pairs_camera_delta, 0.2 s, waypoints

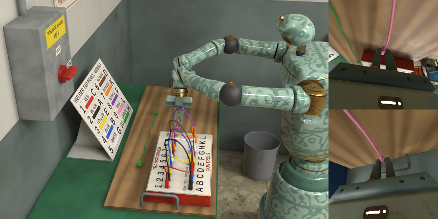R 103 -120 2171, 8 45 89, -99 -9 14, 14. L 58 64 1835, -7 100 -2, 99 7 -8, 14. Base. Camera 993, 1 -88 -48

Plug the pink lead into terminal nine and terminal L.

R: position x=-1 y=-12 z=-18 rotation rx=-8.4 ry=+0.0 rz=+2.9 grip=-14 | L: position x=+10 y=-22 z=+1 rotation rx=+8.9 ry=-3.3 rz=-0.1 grip=-14 | base forward=+0 left=+0 turn_left=-0.1
